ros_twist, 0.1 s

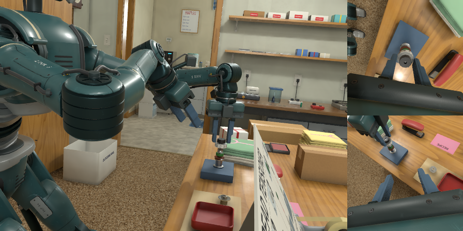R 453 -42 209, 53 40 -75, 59 -80 0, 56. L 572 124 121, 0 0 -100, 100 8 0, 36. Base. Camera 409 -873 380, 1 98 -19, 100 1 9

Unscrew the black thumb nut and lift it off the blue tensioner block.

right_twist: {linear: {x: 0.000, y: 0.000, z: 0.000}, angular: {x: 0.00, y: 0.00, z: 0.00}}
right_gripper: {position: 0.056}
left_twist: {linear: {x: 0.000, y: 0.000, z: 0.000}, angular: {x: 0.00, y: 0.00, z: 0.00}}
left_gripper: {position: 0.012}
cmd_vel: {linear: {x: 0.000, y: 0.000}, angular: {z: 0.00}}
